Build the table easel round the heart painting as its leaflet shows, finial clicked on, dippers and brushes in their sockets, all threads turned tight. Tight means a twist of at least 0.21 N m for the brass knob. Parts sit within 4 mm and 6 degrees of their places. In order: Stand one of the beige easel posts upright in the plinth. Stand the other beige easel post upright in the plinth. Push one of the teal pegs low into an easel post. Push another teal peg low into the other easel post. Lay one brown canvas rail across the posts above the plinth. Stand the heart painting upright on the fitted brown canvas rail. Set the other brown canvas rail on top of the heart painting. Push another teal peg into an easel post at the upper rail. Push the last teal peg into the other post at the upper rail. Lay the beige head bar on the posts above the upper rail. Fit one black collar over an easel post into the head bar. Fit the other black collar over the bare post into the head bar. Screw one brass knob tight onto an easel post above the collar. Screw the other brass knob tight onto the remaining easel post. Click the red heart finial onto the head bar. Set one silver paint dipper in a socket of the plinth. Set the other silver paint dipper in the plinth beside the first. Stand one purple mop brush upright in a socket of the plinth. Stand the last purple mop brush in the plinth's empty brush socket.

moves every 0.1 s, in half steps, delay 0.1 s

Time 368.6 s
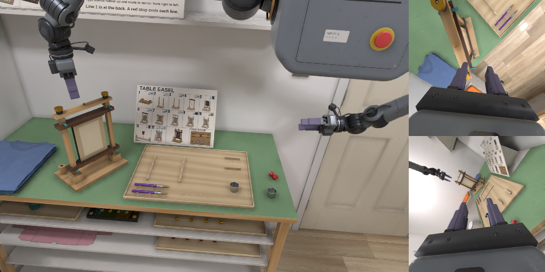C532 R608638499402516515522574564044e711565452 L396600468506600506551502414042e452478464

R471562481517512470500 L605510533505470488500
R470564480516512469500 L603516536505470488500
R470562483517512467500 L600520539505472488500
R471562481517510467500 L596524541503472487500
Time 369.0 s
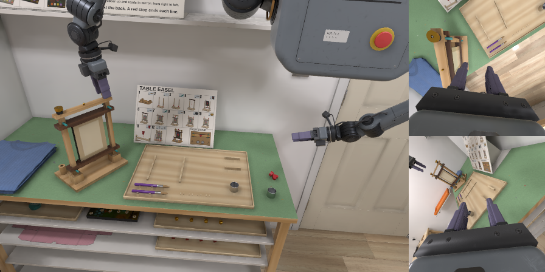C532 R602653495410535527543557570044e708570450 L420602475512599512570500428042e457470464

R472562484516508469500 L595526542503472487500
R473562485514508467500 L594530544504474485500
R474562484513508466500 L591532547503474484500
R476562485513508466500 L590534549502474486500
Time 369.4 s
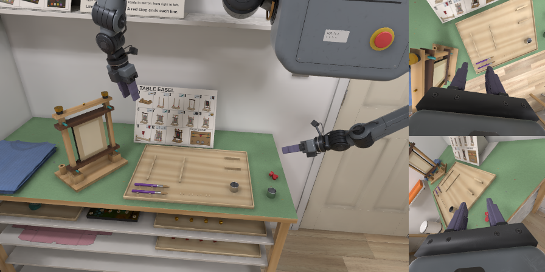C532 R595667492423552538560535572044e701578448 L441608484519597518583494444042e456469462

R477560486514506465500 L588536550500474487500
R483558489513504466500 L587538552502472486500
R489550494510504469500 L584538552502472486500
R495536496506504477500 L582540555500474484500
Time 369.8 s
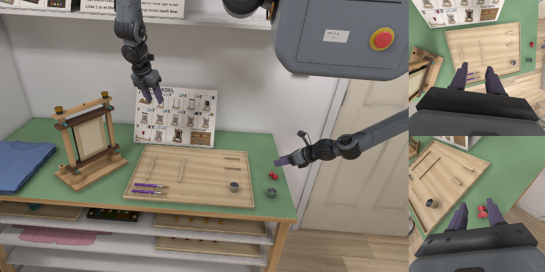C532 R591680488441565547569511572044e689586446 L461616495525594523592485463042e452477461

R498522496503502484500 L581542559500474484500
R501510498 L578544560500474484500
L574544561498474483500
L569546568498474483500
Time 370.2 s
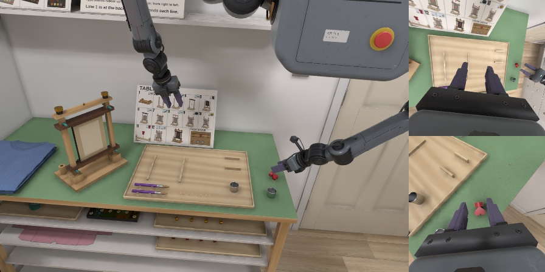C532 R590686488450571550571500571044e684589445 L479626508531591529595474482042e445493459

L563548571500472482500
L554548576498472480500
L540548580497472479500
R499500502 L523542579497472479500
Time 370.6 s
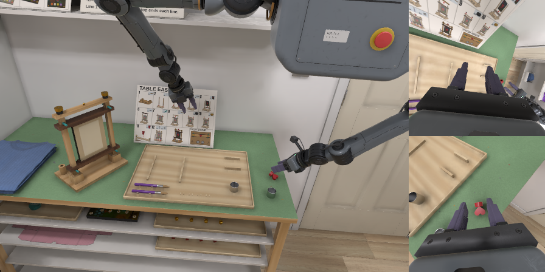C532 R590686488450571550571500571044e684589445 L493637524537586535592460503042e442522454

L506534570497476482500
L495522553497482487500
L490512534498488490500
L493506515
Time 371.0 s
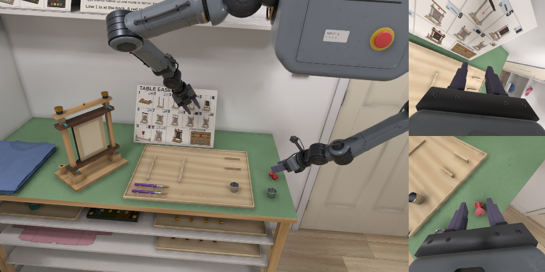C532 R590686488450571550571500571044e684589445 L496644539542582540583448520042e447544454

R500500500
hold
hold
hold
hold
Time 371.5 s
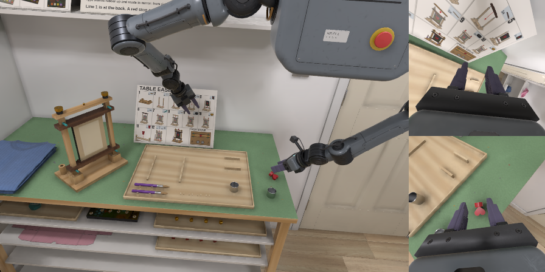C532 R590686488450571550571500571044e684589445 L495645541543581540581446522042e447545454

hold
R500512500
R499522502501502498500
R499530502
R499534502
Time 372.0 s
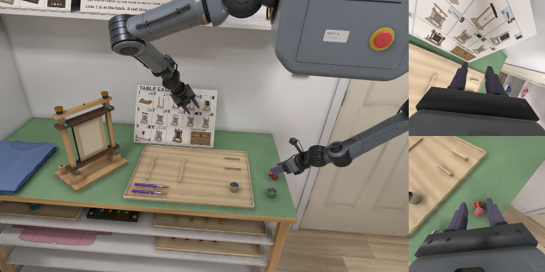C532 R590689488451571551571500570044e682590445 L495645541543581540581446522042e447545454

R500532500
R500530500
R500526500
R502520501
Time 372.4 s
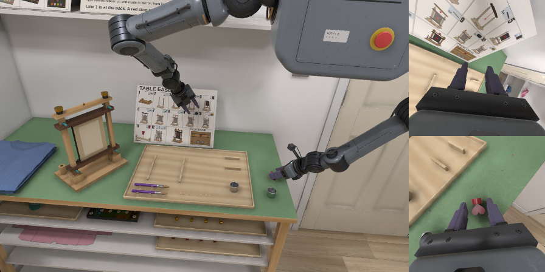C532 R590696488451571551571499570044e677592444 L495645541543581540581446522042e447545454

R501512498
R501504498
hold
R500500500500500500460
R500500500500500500460
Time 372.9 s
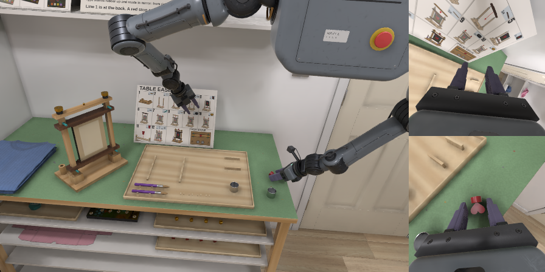C532 R590698488451571551571499570044e674593444 L495645541543581540581446522042e447545454

R500500500500500500460
hold
R500500500500500500460
R500500500500500500469
hold
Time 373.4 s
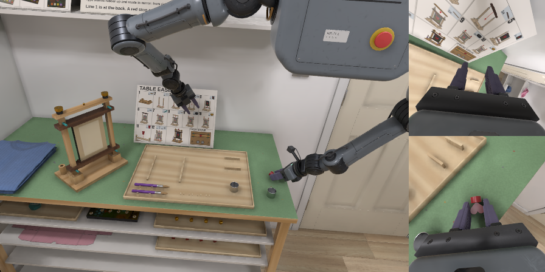C532 R590698488451571551571499570031e674593444 L495645541543581540581446522042e447545454

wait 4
R500486500
R500470500
R502452501
R500434500
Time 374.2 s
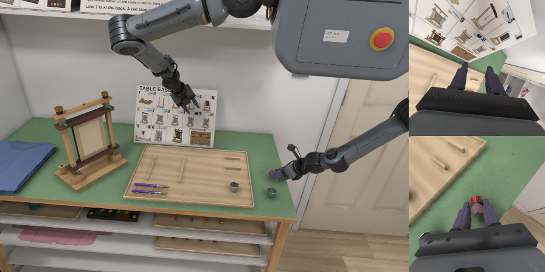C532 R590695488451571551571499570030e677592444 L495645541543581540581446522042e447545454

R500426500
R500428500
R499442502
R499464502e516488508
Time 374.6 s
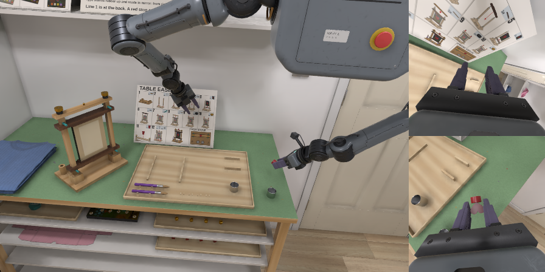C532 R590680488451571551571499570031e687587445 L495645541543581540581446522042e447545454

R500484500
hold
hold
R499500502
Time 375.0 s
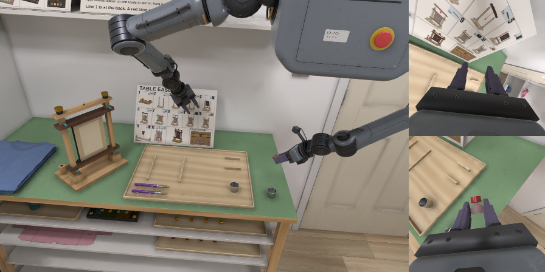C532 R590675488451571551571499570030e689586446 L495645541543581540581446522042e447545454

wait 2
B499502500
B498506498
B495512495
B493518492
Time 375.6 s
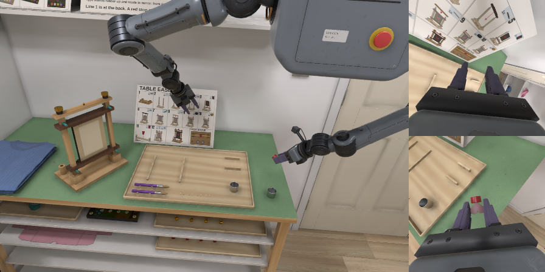C532 R589675488451571551572499570030e688586446 L494645541543581540581446522042e446545454

R497500497 B490524490
B488529488
B486535486
B484540484
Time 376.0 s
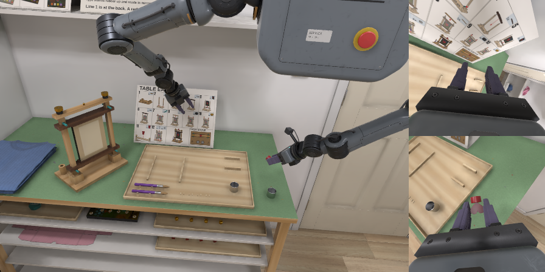C532 R580675485452571552574499568030e678586440 L487645541544581539582446519042e437545455

B482545482
B480549480
B479553478
B478556477
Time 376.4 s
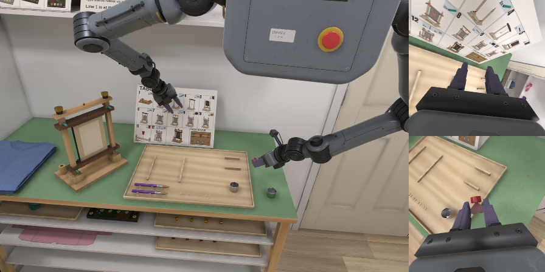C532 R563675480455571555577499564030e658586429 L473645541546581536583446515042e418545458

B477559476
B476561475
B475563474
B474565473
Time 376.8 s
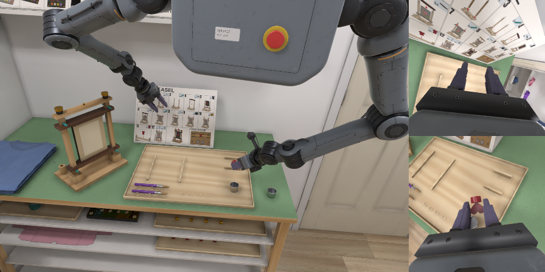C532 R540675474460571558582499558030e631586416 L455645542549581533584446509042e394545463

B474566473
B474566473
B475565474
B475564474
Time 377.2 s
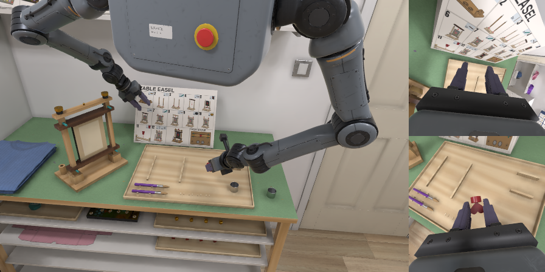C532 R514675470465571561586500550030e600586404 L435645544551581529584446501042e367545471

B475563474
B476561475
B477558476
B479554478
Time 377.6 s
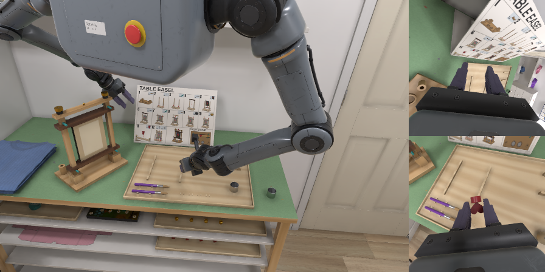C532 R488675468470571564590500543030e569586396 L415645548553581524584446495042e342545481

B480551479
B481547481
B483542483
B485537485
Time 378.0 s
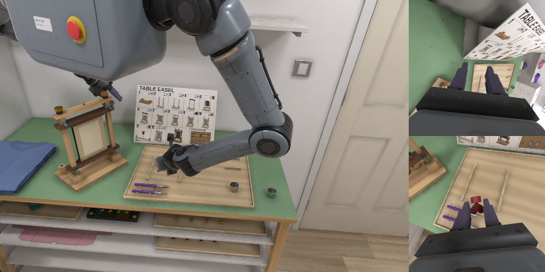C532 R467675468474571566593499537030e543586391 L400645553555581521584446489042e323545491

B487532486
B489527489
B491521492
B494515494
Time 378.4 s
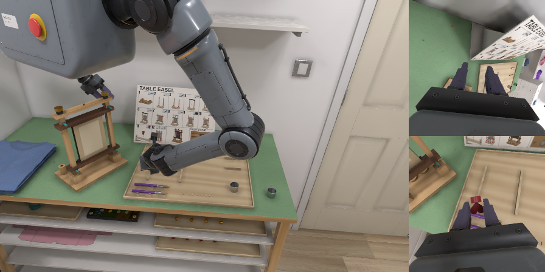C532 R454675469477571567594499533030e526586388 L390645557556581518583446486042e310545498

B496509496
hold
hold
hold
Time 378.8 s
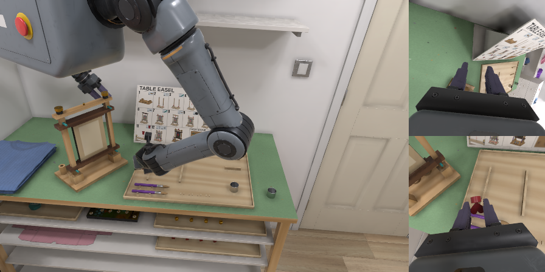C532 R449675469478571567595499532030e521586388 L387645558556581518583446485042e307545500

hold
hold
R499494502499504504500
R497488500497508510500
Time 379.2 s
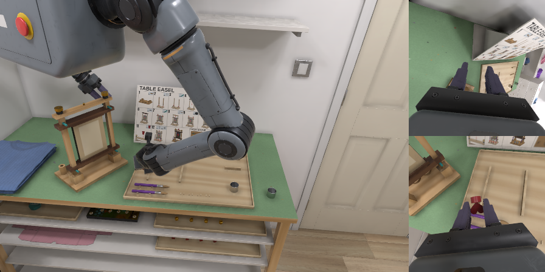C532 R450675469478571567595499532030e521586388 L387645558556581518583446485042e307545500

R493480499495512519500
R490472502492516525500
R486466504491518526500
R481464505491520529500
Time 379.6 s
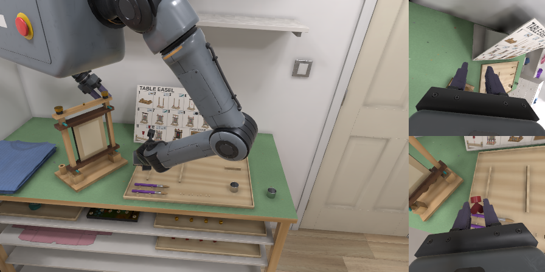C532 R448670469474570566596513523030e522585386 L387645558556581518583446485042e307545500

R479462506490522531500
R479460506489522529500
R478460508489520529500
R474460507489520529500
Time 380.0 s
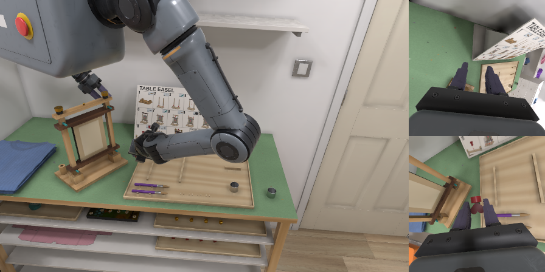C532 R444662470469569566593536505030e523584383 L387645558556581518583446485042e307545500

R474458507489520529500
R472456508489520529500
R474458509489520529500
R471458510487520528500
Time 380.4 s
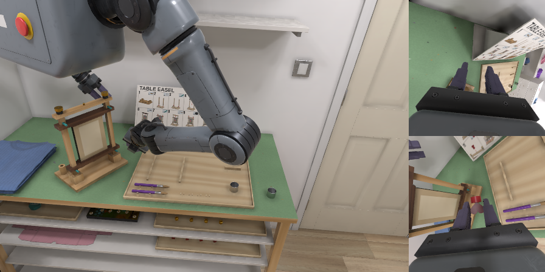C532 R438652472464567565582556487030e522585381 L387645558556581518583446485042e307545500

R470458508486518530500
R470458508486518530500
R472458508484520528500
R470458508484520528500
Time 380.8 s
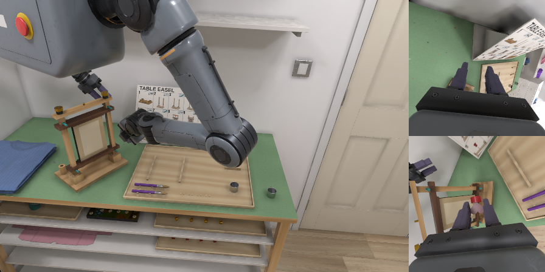C532 R432643474458565563564571469030e520586381 L387645558556581518583446485042e307545500

R468456510484518528500
R470458508484518528500
R470458508484518528500
R470458508483518527500
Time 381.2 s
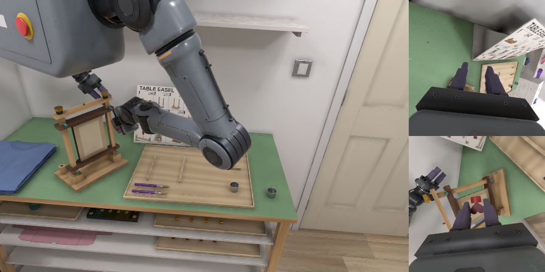C532 R425633476454563562541577452030e517588381 L387645558556581518583446485042e307545500

R468458510483518527500
R468460510483518527500
R467460509481516529500
R468460510480516527500
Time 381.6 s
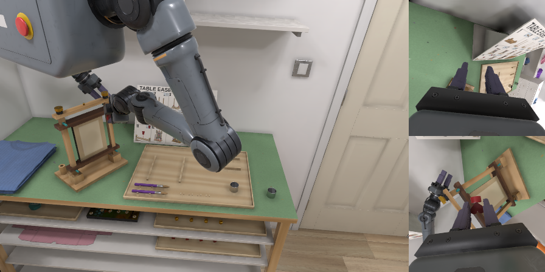C532 R418624478449561561516576437030e511591382 L387645558556581518583446485042e307545500

R470460508480516527500
R468460507480518527500
R467460509480518527500
R468462510480516527500
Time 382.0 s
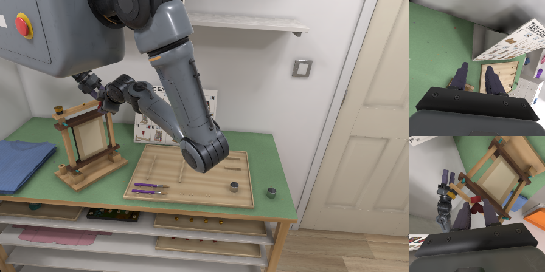C532 R411615480444559559491566426030e504594384 L387645558556581518583446485042e307545500

R468464510478516526500
R470466508478516526500
R470466508478514526500
R470468508478514526500
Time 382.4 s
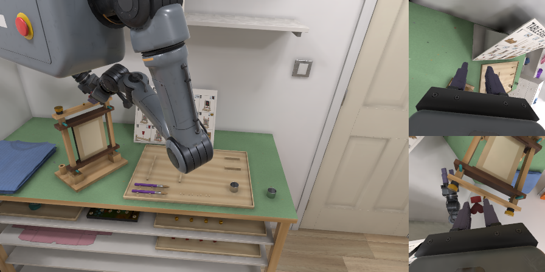C532 R403607482439556557469549419030e495597387 L387645558556581518583446485042e307545500

R470470508477516525500
R470474508477516525500
R472478508477514525500
R475486508477514525500
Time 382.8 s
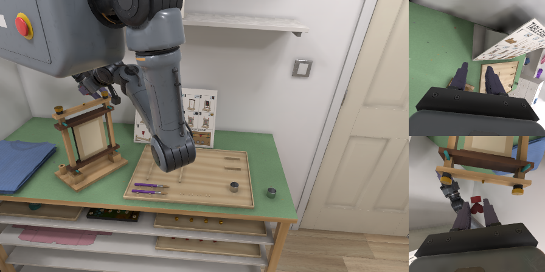C532 R397600484435553555451527417030e485599389 L387645558556581518583446485042e307545500

R482500506478512523500
R487512503481510520500
R493524502488508511500
R496530499496504505500
